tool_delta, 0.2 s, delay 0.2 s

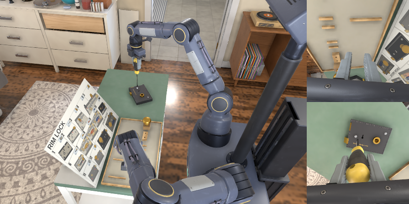R -78 744 1080, 0 100 -1, 64 -1 -76, 33. L -92 832 577, -9 86 51, -97 -19 14, 22. Base. Camera 948, 2 69 72, 100 -3 0

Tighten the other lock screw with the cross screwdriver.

R500494507500500474467 L500500500 B500500500
